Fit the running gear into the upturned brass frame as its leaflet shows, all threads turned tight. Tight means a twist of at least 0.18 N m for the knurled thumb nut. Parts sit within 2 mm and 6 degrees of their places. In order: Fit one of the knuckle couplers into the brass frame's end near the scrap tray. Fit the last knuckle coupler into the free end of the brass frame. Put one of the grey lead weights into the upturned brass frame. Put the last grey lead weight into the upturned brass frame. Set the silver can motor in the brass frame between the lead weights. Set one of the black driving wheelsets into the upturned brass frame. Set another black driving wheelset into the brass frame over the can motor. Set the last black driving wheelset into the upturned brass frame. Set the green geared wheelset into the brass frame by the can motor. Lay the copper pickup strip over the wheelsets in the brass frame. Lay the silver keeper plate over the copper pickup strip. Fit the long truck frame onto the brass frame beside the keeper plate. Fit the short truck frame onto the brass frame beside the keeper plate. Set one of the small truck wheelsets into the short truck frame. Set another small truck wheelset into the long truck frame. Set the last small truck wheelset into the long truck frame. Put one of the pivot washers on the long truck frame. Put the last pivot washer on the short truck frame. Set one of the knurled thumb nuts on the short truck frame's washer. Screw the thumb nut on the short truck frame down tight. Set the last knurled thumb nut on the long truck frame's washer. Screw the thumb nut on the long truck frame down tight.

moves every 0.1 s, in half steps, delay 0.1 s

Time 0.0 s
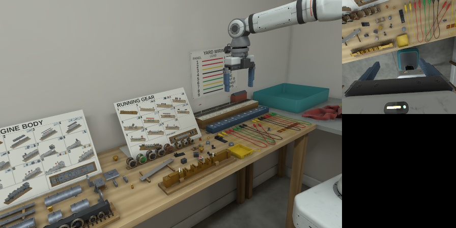C519 R564557474499600500592501540110e630494408

hold
B500500503
B500500509
B500500520
R499500498 B500500534
B500500546
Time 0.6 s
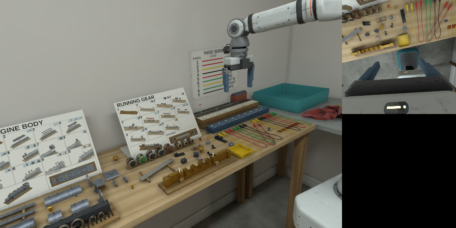C519 R562557471499600500590501543110e630494407

R497500499 B501501557
B501501569
B501501580
R499500498 B501502588
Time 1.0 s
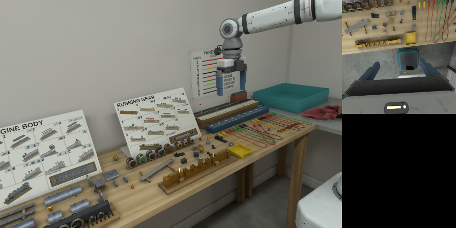C519 R551557459499600500584501554110e627494405

B501503597
B501504604
R499500498 B501504610
R501498497500498500500 B502506613
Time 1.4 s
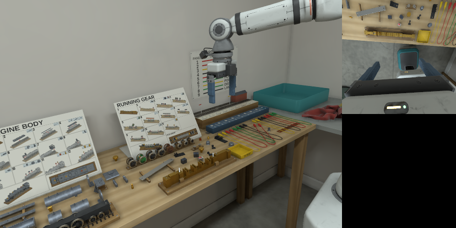C519 R537557436499600500570501571110e623494400

R497500499 B502507613
B501507613
B500508612
B502511606
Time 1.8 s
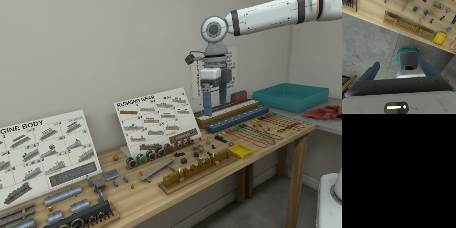C519 R528556407499600500550501587110e619494394

B501511601
B500511598
B504516586
R490506495 B504515571
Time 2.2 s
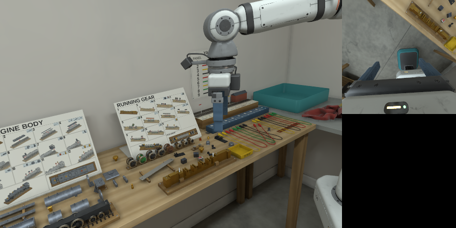C519 R525556378499600500528501596110e618494387

R497502505 B502512561
B503514554
R494504496500502500500 B502515543
B501514534
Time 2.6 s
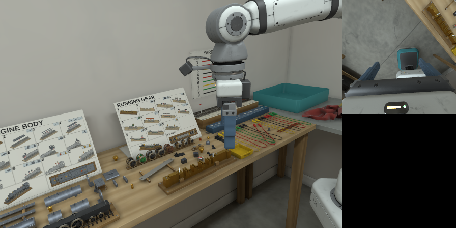C519 R525557362500600500516500599110e617494383

R506496506 B501515525
B502515513
R496502501 B506515507
B513515502
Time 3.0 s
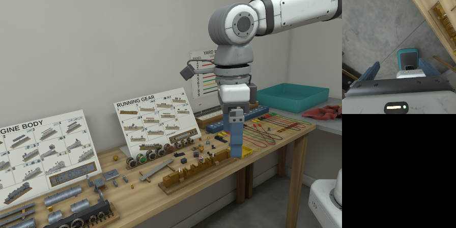C519 R526557357499600499511501599110e616494382

B521515493
B529514485
B535513482
B540512482
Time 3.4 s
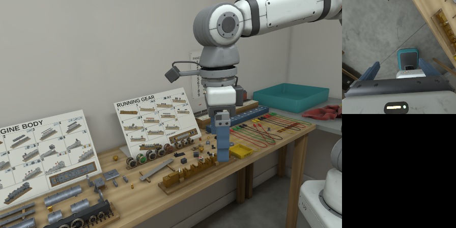C519 R515557355499600499509501600110e604494382

B545511482
B548511482
B549510481
B549509481
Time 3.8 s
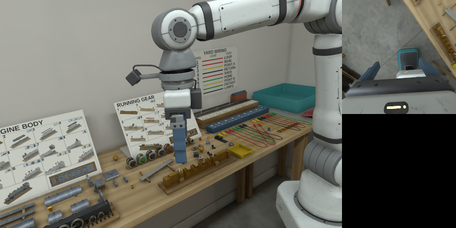C519 R494557357499600499509501600110e584494384

B548509481
B546508481
B542508481
B536507481
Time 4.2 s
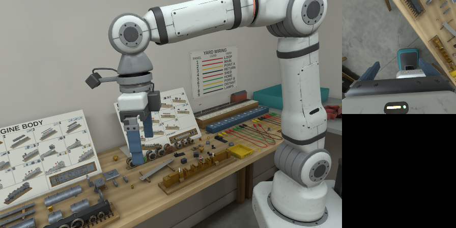C519 R475557359499600499509501600110e564494385

B529507481
B522506481
B515506481
hold
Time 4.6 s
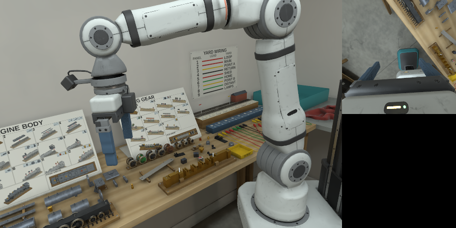C519 R465557360500600499509501600110e554494386

hold
hold
hold
hold
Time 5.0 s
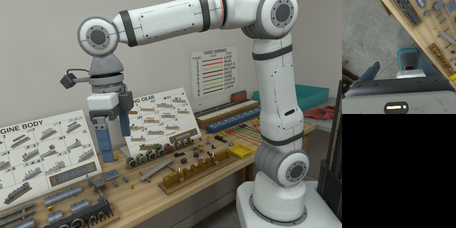C519 R464557362499600499511501599110e554494387

hold
hold
hold
hold
R505500509500502500460 B500500500
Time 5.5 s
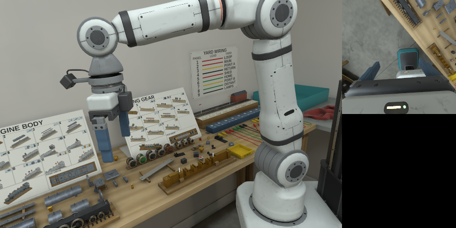C519 R464557362499600499511501599110e554494387

R513500521500506500460
R526500546500514500460
R542498572500520500460
R554498590500524500460
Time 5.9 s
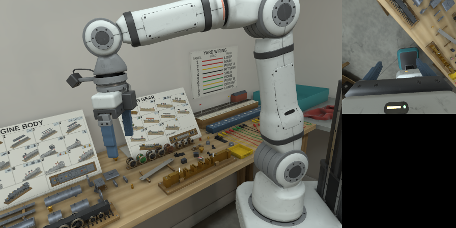C519 R467557370499600499518501598087e561493390

R557504597500526500460
R557518599502528499460
R558536601502528499468
R558556601502528499500
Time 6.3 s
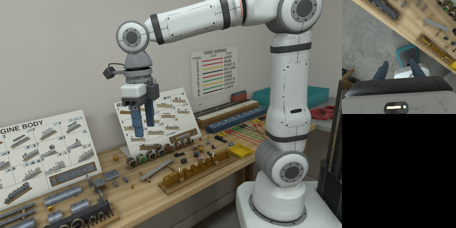C519 R480559391499600499538501593051e574493391

R558574601502528499500
R558584601502528499500
R558586601500528500500
R558586601502528499500
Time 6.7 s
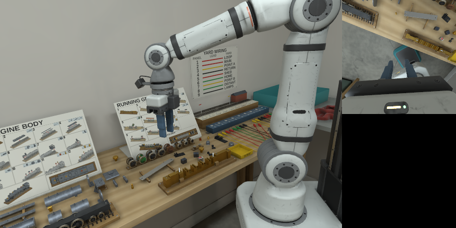C519 R492576412499600499556501583032e579493389

R558586601502528499500
R558586601502528499500
R558586601502528499500
R556578593502526499500
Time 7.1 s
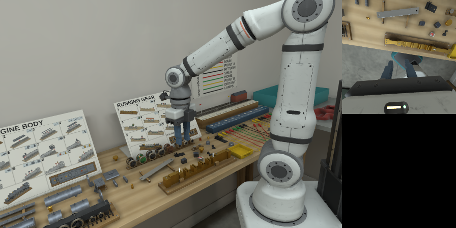C519 R505594434498600499572502569032e573493390

R548564583502524499500
R534542558502516499500
R519522532502508499500
R506508513
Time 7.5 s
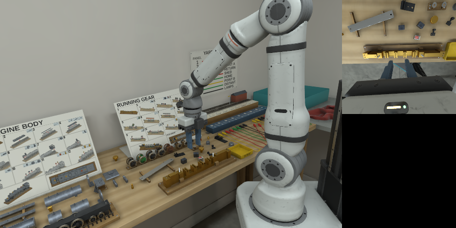C519 R513606449498600500582502557032e567493396

hold
hold
R500500500
hold
hold
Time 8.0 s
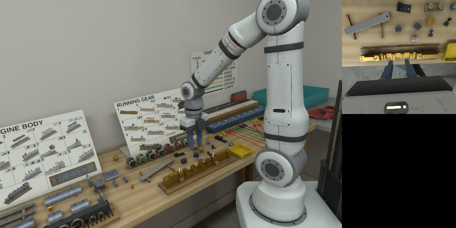C519 R514607450499600500582501557032e567493396

R502500508500502500500
R509500516500504500500
R521500537500510500500
R534500560500516500500
R544510578499522498500
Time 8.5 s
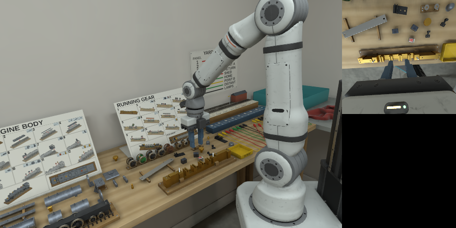C519 R517607456498600501585501552032e565493399

R549520587501524497500
R552538590502526499500
R552554590502526499500
R551564593502524499500
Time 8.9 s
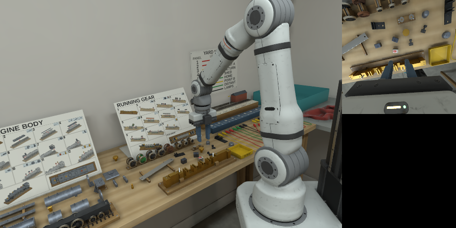C519 R528613475499600501593501536032e561496413

R551566591502524499500
R547564581502522499500
R539560569500520500500
R526544546500514500500
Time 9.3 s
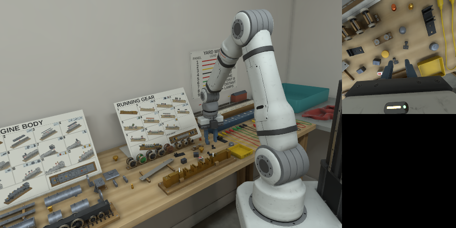C519 R539626493499600501598501520032e559503433

R514526525
R507510508502502499500
R501504502
hold
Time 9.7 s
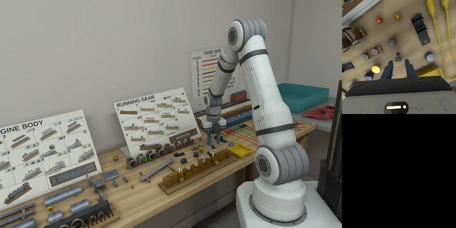C519 R541631499499600501599501515032e559505437

hold
hold
R498500501500504500500
R498504501500508500500
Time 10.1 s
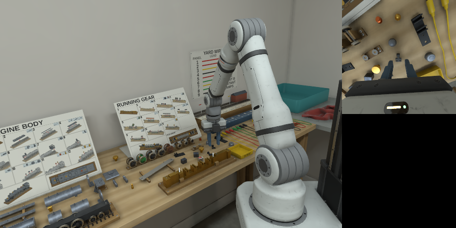C519 R541632499499600501599501513032e559505437

R498508501500508500500
R498512501500506500500
R498514501
R498516501
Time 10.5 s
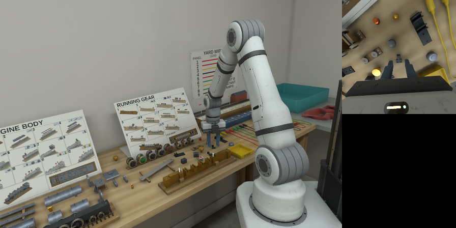C519 R541634499499600501600501509032e558506439

R500514500
R500508500
hold
R500500500
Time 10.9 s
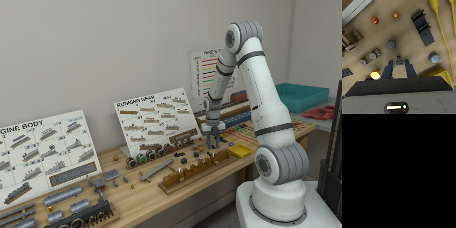C519 R541636499499600501600501509032e557507440

R500500500500500500468
hold
hold
hold
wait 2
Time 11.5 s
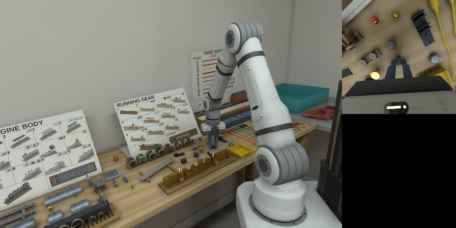C519 R541636499499600501600501509017e557507440

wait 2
R499488498500502500500
R501476496500504500500
R506460487500514500500
R511450475500528500500
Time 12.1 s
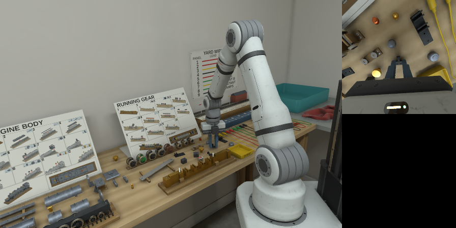C519 R541633498499600501600501506017e559504436

R516446459500544500500
R521450449500556500500
R524466444500564500500
R523484442498566501500
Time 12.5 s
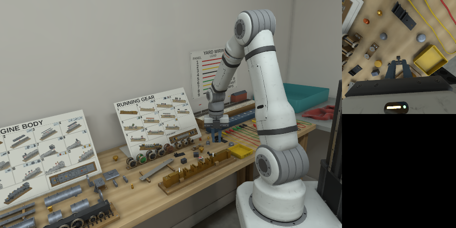C519 R545622489499600502596501471017e563498422

R523496440498566501500
R523500442500566500500
R521500447500560500500
R517500455499550498500
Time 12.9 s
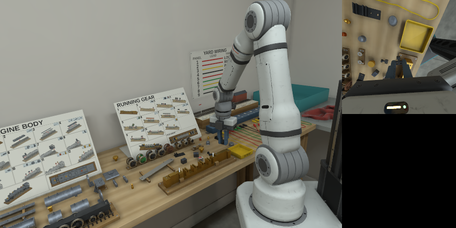C519 R550621476499600502571502429017e566495412

R512502471499534498500
R506504485500518500500
R503504495
hold
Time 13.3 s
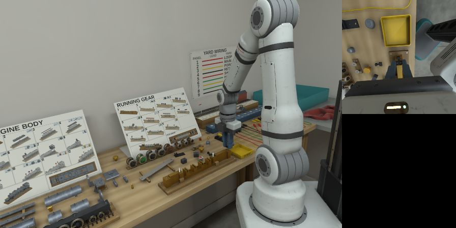C519 R552621471500600502553501415017e567494409

hold
hold
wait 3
R500504500
R500508500
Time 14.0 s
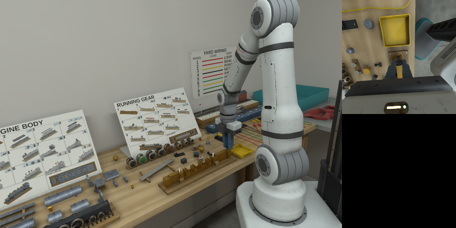C519 R552622471500600502554501416017e567494409

R500508500
R500506500
hold
hold
hold
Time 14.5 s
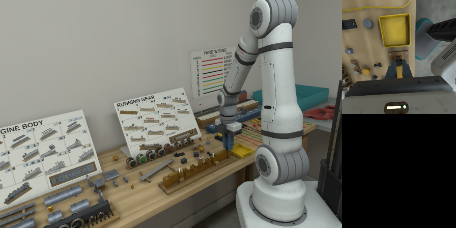C519 R552623471500600502554501416017e567495410

R499504503
hold
hold
R499504503
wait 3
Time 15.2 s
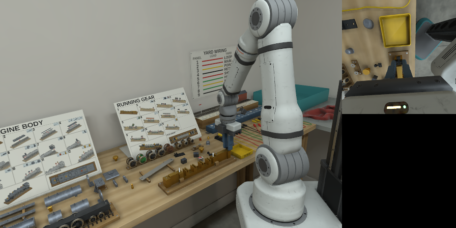C519 R552623471500600502554501416017e567495410

R500504500
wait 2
R499504498
R501504496
hold
R499504496
hold
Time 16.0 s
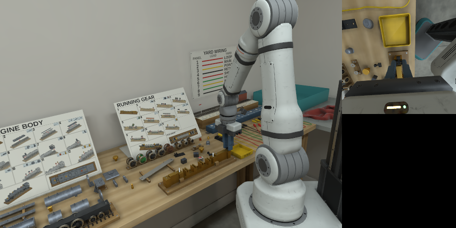C519 R552623470500600502554501416017e567495410

R499504498
hold
R500504500
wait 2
R503504501
R505504503
R505504503
